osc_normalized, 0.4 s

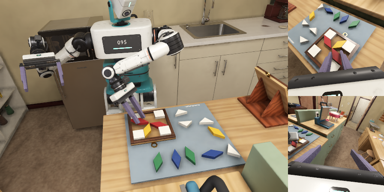R 433 -322 269, 84 31 -44, 40 -91 11, 128. L 455 67 64, 36 46 -81, 79 -61 0, 34. Base. Camera 1144 90 669, -82 1 -57, 5 100 -6

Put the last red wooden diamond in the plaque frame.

[0.002, 0.002, 0.001, 0.000, 0.000, 0.000, -1.00, -0.021, 0.023, -0.019, 0.000, 0.000, 0.000, 0.57, 0.000, 0.000, 0.000]
